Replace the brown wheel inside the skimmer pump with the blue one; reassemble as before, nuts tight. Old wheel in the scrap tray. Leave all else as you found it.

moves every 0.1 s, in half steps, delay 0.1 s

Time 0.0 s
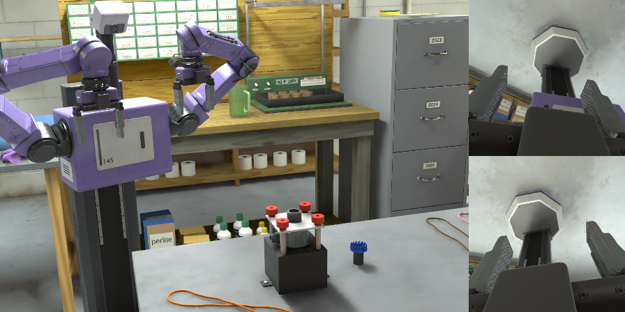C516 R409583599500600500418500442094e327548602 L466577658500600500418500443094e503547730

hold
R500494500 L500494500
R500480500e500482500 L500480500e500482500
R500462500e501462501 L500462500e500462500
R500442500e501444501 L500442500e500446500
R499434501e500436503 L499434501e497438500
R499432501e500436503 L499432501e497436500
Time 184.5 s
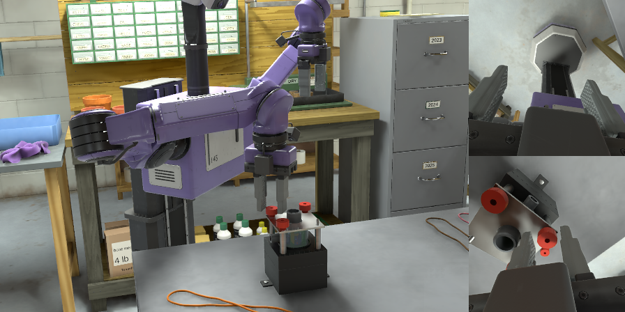C516 R513604515500600500409500542034e431559506 L549562628500600500449500414094e554532708

R570476589500458500500e578450509
R581512603500452500500e593464508
R578558600500448500500
R570592589501446499500
R553622569501446499500e573534491
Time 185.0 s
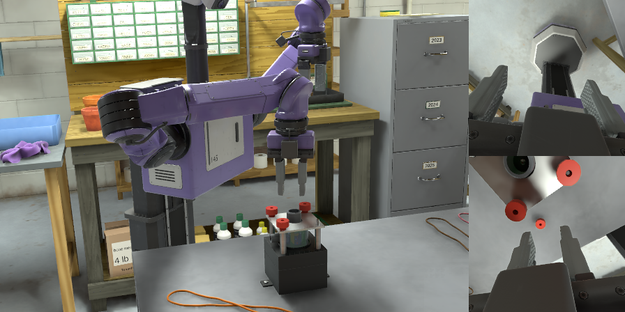C516 R526602532499600499401499515034e444551508 L550562628500600500449500414094e554532708

R537636551501446499500e561550487
R523632534501452499500e544558484
R513616518501460499500
R506586508501470499500
R501560504500480497500
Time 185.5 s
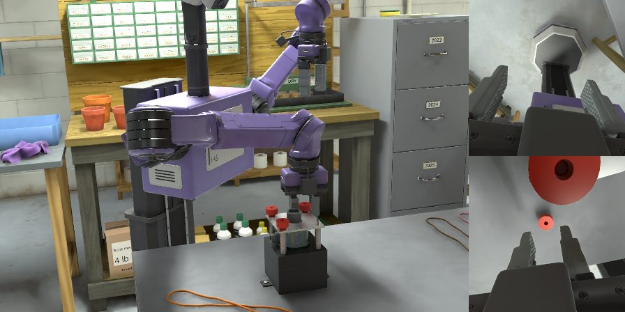C516 R533625540499600500401499483034e457558506 L550562628500600500449500414094e554532708

R500534503
hold
R500506500
hold
hold
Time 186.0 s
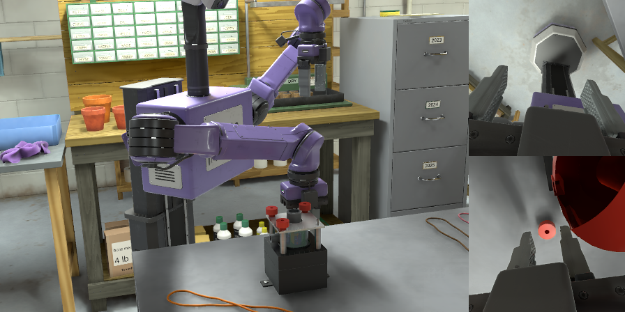C516 R533631540500600500403500477034e458561505 L549562628500600500449500414094e554532708

R500518500
R500534500
R500546500
R500544500
R500530500e506520497
Re503516497
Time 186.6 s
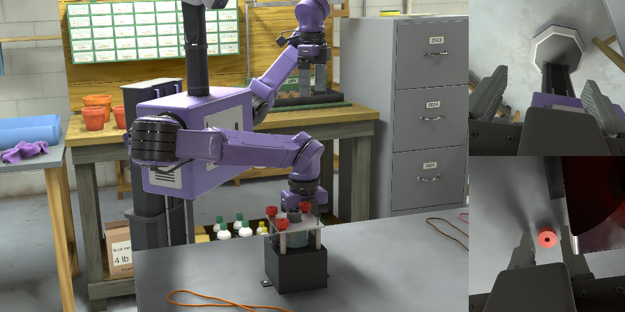C516 R533637540500600500403500477034e459563505 L549562628500600500449500414094e554532708

hold
R500502500500500500466
hold
hold
hold
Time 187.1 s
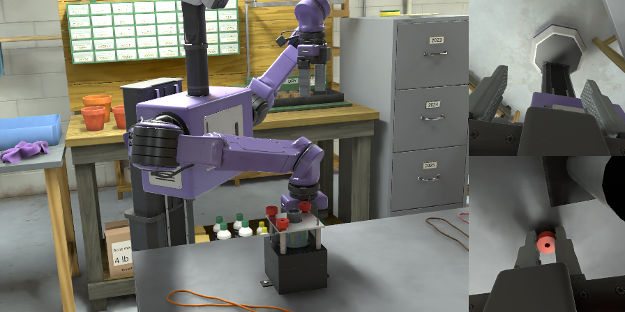C516 R533639540500600500403500477022e459565505 L549562628500600500449500414094e554532708

R500496500501498501500
R500474500500494500500
R499446499500488500500
R500406497500478500500
R500378494500468500500e479458507
R500358489500462500500e482458510
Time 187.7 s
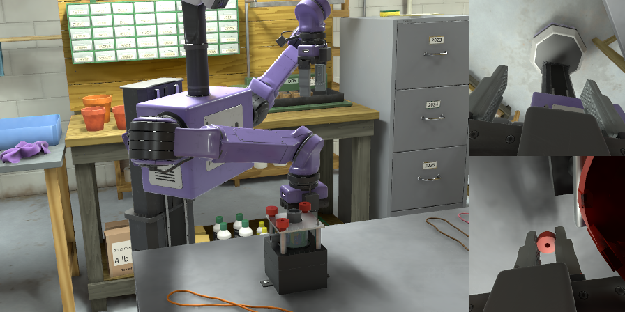C516 R533630540500600500404500470022e458563505 L549562628500600500449500414094e554532708

R500350480500458500500e480456511
R501350467499458501500e485458513
R503352455500456503500e487458513
R502366435500456503500e489468511
R505382412500456500500e492476509
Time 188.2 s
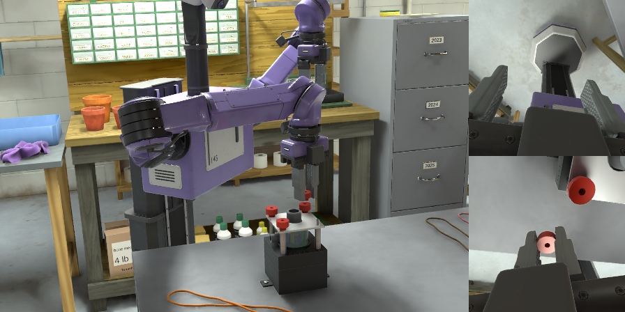C516 R533605536500600500415500448022e454554507 L549562628500600500449500414094e554532708

R505422387500456500500e492498500
R506462368500458500500e494518492
R503512363499458501500
R505550370499460501500
R502570398497464500500
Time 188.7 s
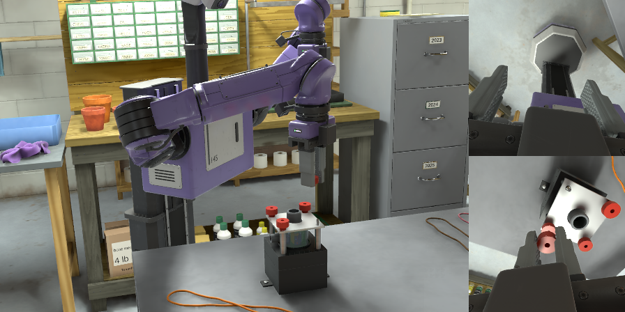C516 R534590516500600501433501426022e453554507 L549562628500600500449500414094e554532708

R501570431497472500500
R501550462
R500528483
R500512494500496500500
R500504500
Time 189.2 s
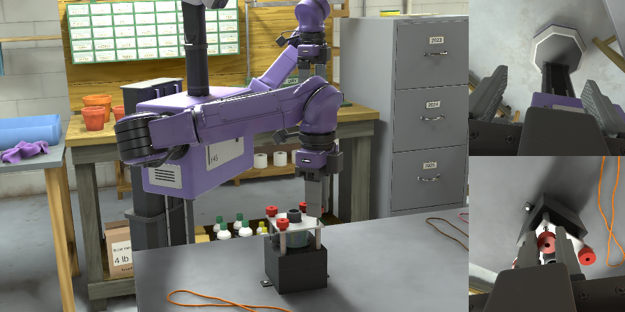C516 R535601502500600500447500415022e452561505 L549562628500600500449500414094e554532708

hold
hold
R500508500
R501514501
R501522501
R501524501
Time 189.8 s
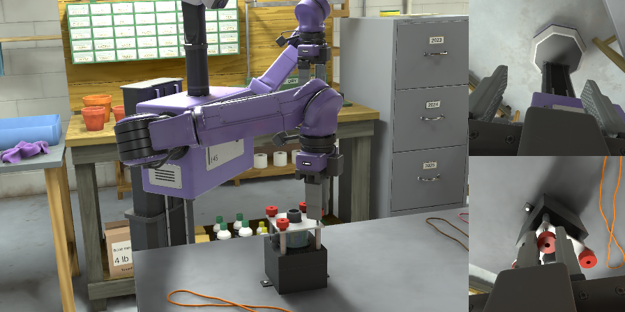C516 R535603502500600500448500415022e452561504 L549562628500600500449500414094e554532708

R500518500e500512497
R500510500499500499500e497512497
hold
hold
hold
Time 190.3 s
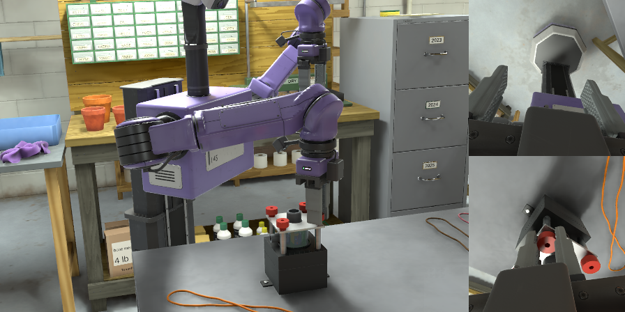C516 R535605502500600500448500415022e452563504 L549562628500600500449500414094e554532708

hold
R499506499500500500510
R499506499500500500504
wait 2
R507498493
R521498479
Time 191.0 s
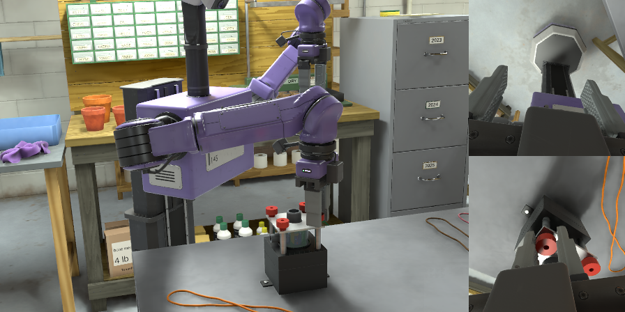C516 R535606502500600500448500415026e452564504 L549562628500600500449500414094e554532708

R528500477
R530500490
R504500513
R465500538
R439498541
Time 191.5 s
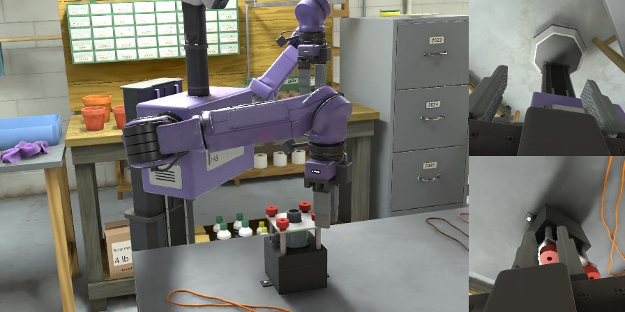C516 R539606500500600500448500415026e456563505 L550562628500600500449500414094e554532708

R439498524e443512492
R476498496
R529500464
R561502459
R561502473
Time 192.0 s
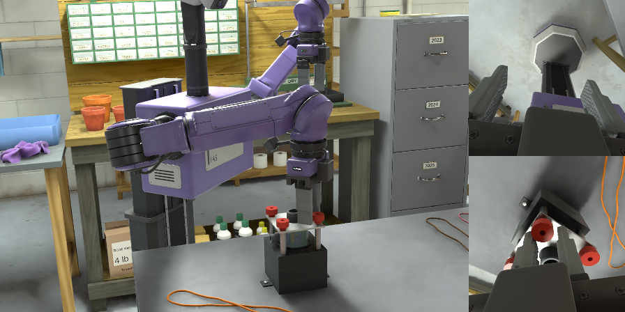C516 R532605503500600500448501414027e449564504 L549562629500600500449500414094e554532708

R523502503
R469500534e467502496
R438498540e441508492
R439496524e443512492
R477496494
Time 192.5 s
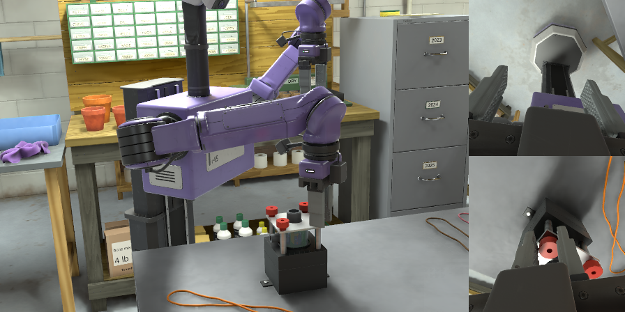C516 R535606502500600500448500415027e451563504 L550562627500600500449500414094e554532708

R531498463
R561502459
R561504473
R521504504
R469502534e467502496
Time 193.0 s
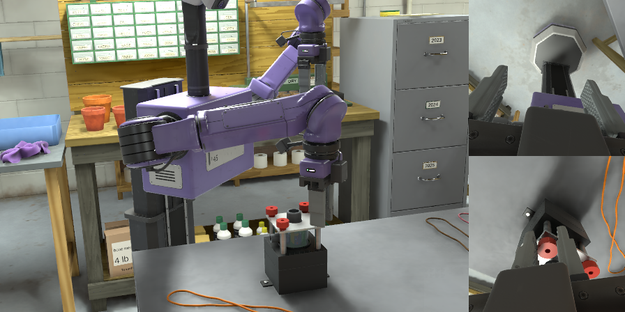C516 R538605500500600501448500415026e454563504 L550562628500600500449500414094e554532708

R439498541e441508492
R441496526e443512492
R477496494
R529498462
R561502459
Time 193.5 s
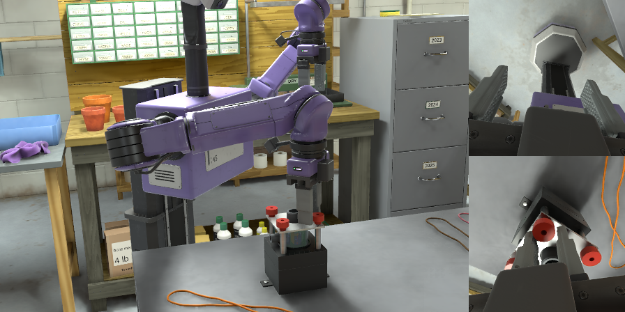C516 R531605504500600500448500415026e448564504 L549562628500600500449500414094e554532708

R561502473
R523502503
R469502534e467502496
R438498540e441508492
R439498524e443512492
